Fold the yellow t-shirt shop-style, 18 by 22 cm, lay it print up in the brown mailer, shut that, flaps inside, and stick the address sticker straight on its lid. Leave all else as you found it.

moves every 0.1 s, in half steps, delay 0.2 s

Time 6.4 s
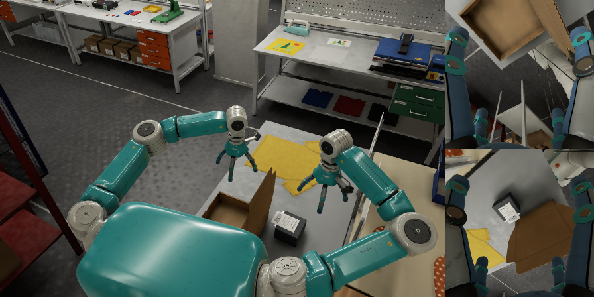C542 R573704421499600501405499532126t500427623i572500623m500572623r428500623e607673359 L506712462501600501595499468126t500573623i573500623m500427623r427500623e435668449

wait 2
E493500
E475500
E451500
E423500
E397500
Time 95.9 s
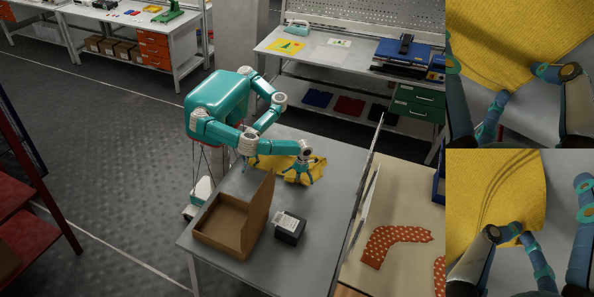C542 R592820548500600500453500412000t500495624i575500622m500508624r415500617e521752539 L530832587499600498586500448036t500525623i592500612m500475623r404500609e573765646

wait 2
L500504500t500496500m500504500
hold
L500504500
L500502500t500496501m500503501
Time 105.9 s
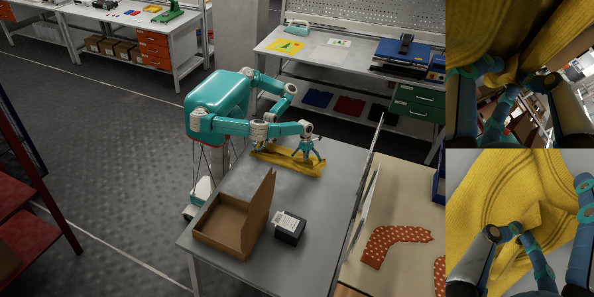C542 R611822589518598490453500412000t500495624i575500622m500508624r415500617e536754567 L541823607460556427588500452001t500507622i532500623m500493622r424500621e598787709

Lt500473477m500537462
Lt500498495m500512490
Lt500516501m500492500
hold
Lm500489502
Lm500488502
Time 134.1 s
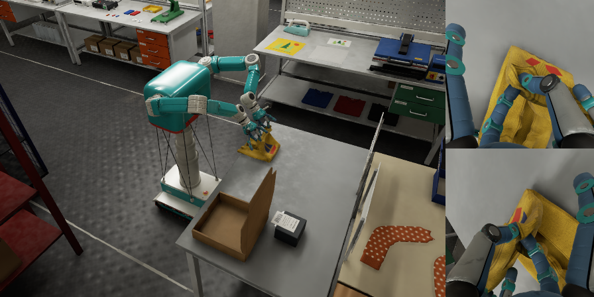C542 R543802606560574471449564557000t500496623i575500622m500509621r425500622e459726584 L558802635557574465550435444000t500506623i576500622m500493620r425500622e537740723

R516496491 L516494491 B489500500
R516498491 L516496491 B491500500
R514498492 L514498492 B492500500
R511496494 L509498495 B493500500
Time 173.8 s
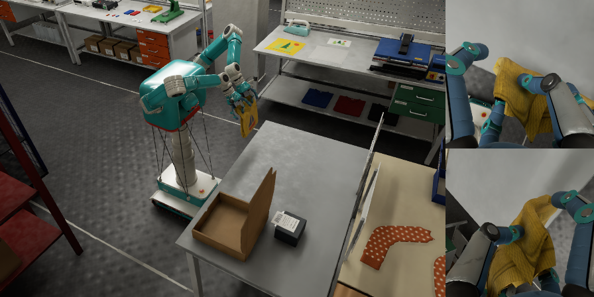C542 R518761619554581475443556560004t500498619i552500623m500515624r431500623e434700588 L532761643550581469556442441004t500506622i552500623m500488623r430500623e507694728

E500458
E500425
E500400
E500391
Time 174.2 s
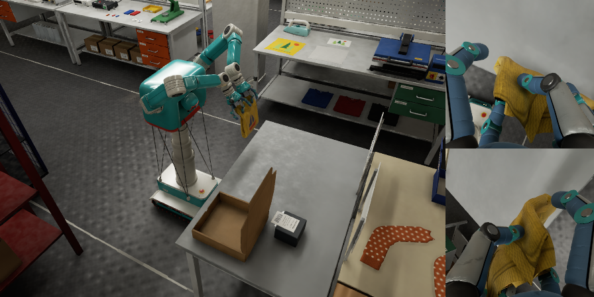C542 R518761619554581475443556560004t500498619i552500623m500515624r431500623e434700588 L532761643550581469556442441004t500506622i552500623m500488623r430500623e507694728

E500403
E500433
hold
hold
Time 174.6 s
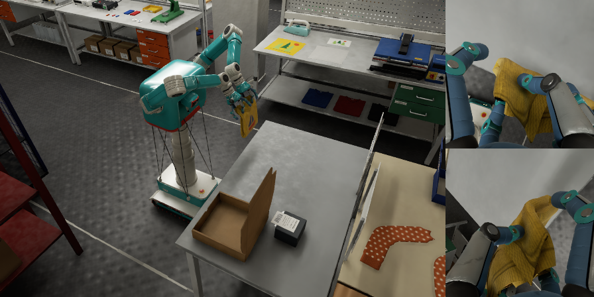C542 R518761619554581475443556560004t500498619i552500623m500515624r431500623e434700588 L532761643550581469556442441004t500506622i552500623m500488623r430500623e507694728

hold
hold
hold
hold
hold
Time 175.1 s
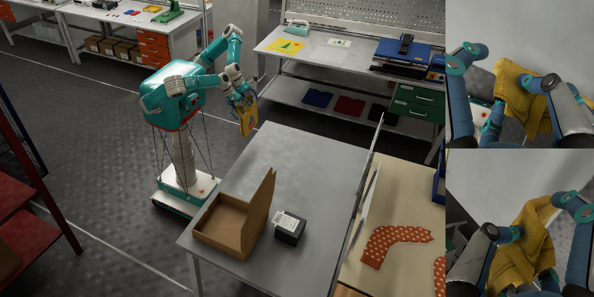C542 R518761619554581475443556560004t500498619i552500623m500515624r431500623e434700588 L532761643550581469556442441004t500506622i552500623m500488623r430500623e507694728

hold
hold
B500500498
B500500493
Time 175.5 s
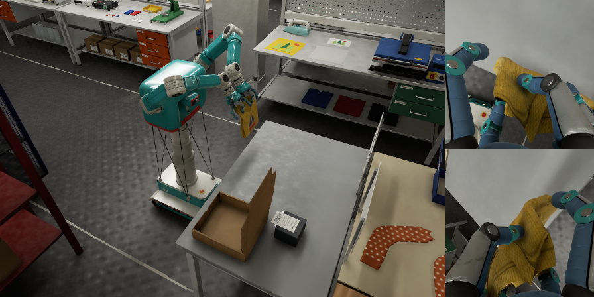C542 R518761619554581475443556560004t500498619i552500623m500515624r431500623e434700588 L532761643550581469556442441004t500506622i552500623m500488623r430500623e507694728

B500500485
B500500476
L496496500 B500499468
R497496499 B500498462
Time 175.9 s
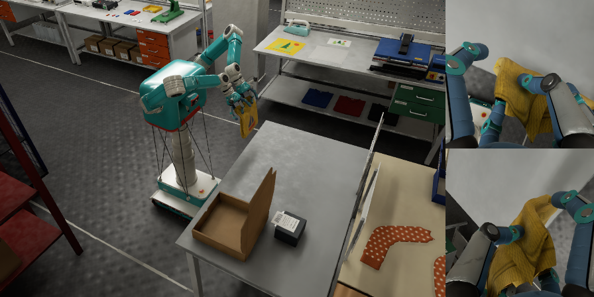C542 R517761616553581474445556562004t500498619i552500623m500515624r431500623e431700587 L531761640549581468554442439004t500506622i552500623m500488623r430500623e508694725

L499498498 B500497456
B500495449
B500494443
B500492438
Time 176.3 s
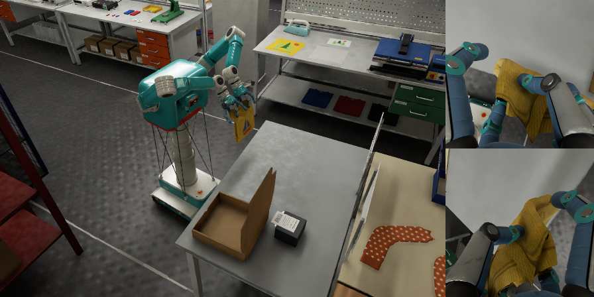C542 R508761605549581468453556568004t500498619i552500623m500515624r431500623e418700587 L524761628545581462547442433004t500506622i552500623m500488623r430500623e512694714

R497498500 L499498498 B500490434
B500487430
B501485426
B502483422
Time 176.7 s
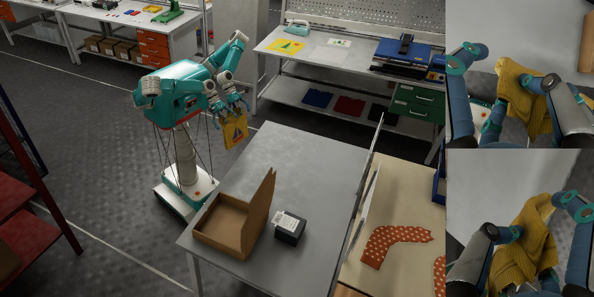C542 R490761590542581459466556576004t500498619i552500623m500515624r431500623e398700589 L511761609537581454533442425004t500506622i552500623m500488623r430500623e516694695

B502480421
R498498499 B503477421
B504475421
L498498499 B504472426
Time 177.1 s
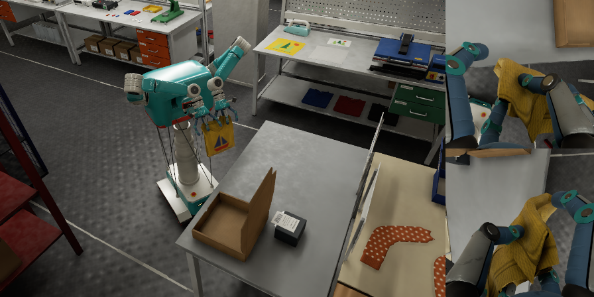C542 R466761577531581450485556581004t500498619i552500623m500515624r431500623e375700598 L490761589525581447514442420004t500506622i552500623m500488623r430500623e516694671

B504470431
B504467433
L500498500500502500500 B503464435
B503461442
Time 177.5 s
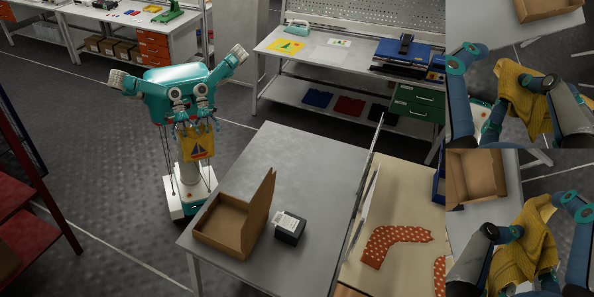C542 R436761567517581444507556582004t500498620i552500623m500515624r431500623e355700610 L464760573510581442493442419004t500506622i552500623m500488623r430500623e509694645

B502459447
R502496500 B502456452
B502453457
B501451461
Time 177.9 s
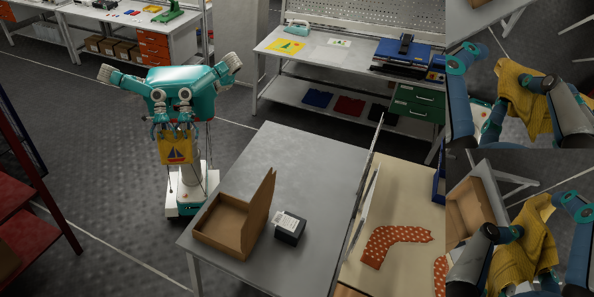C542 R410761564504581441525556579004t500498620i552500623m500515624r431500623e341700624 L438761564497581441475442422004t500506622i552500623m500488623r430500623e500694625

B500449470
B500447473
B500445479
B499444490
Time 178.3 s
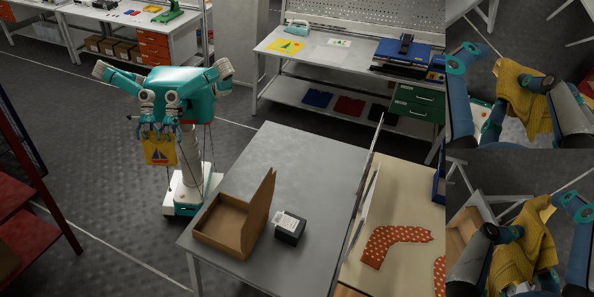C542 R391761565494581441538556574004t500498620i552500623m500515624r431500623e333700635 L419761560487581443462442428004t500506622i552500623m500488623r430500623e490694611

L502498500 B498442497
B497442496
R501494506 B496442496
B498442498
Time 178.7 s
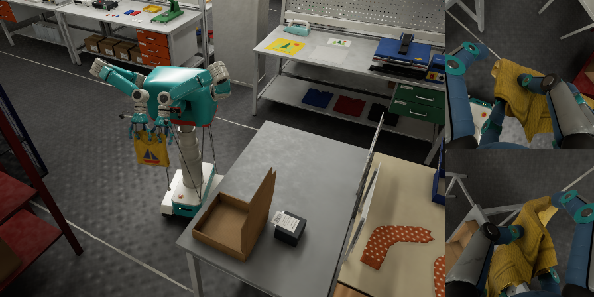C542 R385761565491581442542556572004t500498620i552500623m500515624r431500623e331700637 L412761559484581443458442430004t500506622i552500623m500488623r430500623e487694607

L502498500500498500500 B504442497
B512441509
R500502494 B519441518
L504498499 B525442521
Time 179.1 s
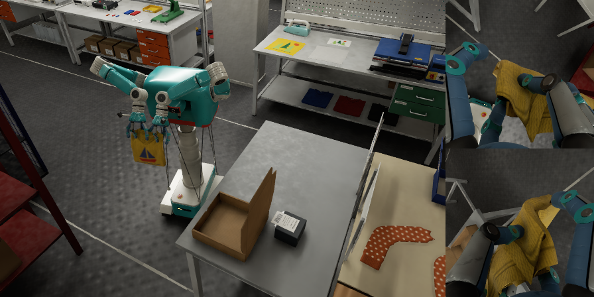C542 R379760565489581442545556570004t500498620i552500623m500515624r431500623e329700637 L406760558482581444456442431004t500506622i552500623m500488623r430500623e483694601

B531442522
B538443523
B544444523
B549445523
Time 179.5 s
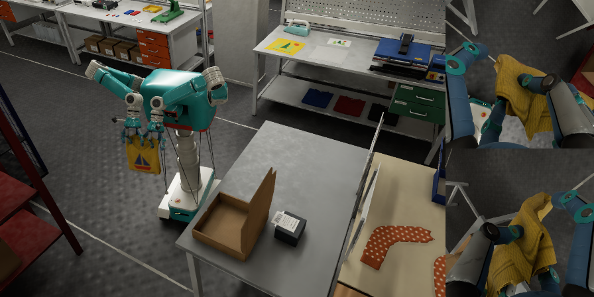C542 R376760552489581442545556569004t500498620i552500623m500515624r431500623e325700623 L403760545482581444456442431004t500506622i552500623m500488623r430500623e479694586

B554446523
L501496504 B558447523
B562448523
B565450523
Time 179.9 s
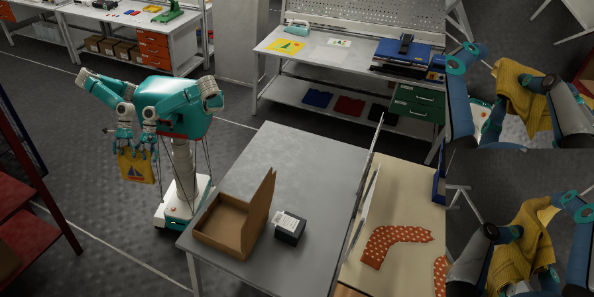C542 R370760529489581442545556569004t500498620i552500623m500515624r431500623e319700599 L397760522482581444456442431004t500506622i552500623m500488623r430500623e472694563

B567451523
B569452523
B570453523
B570455524
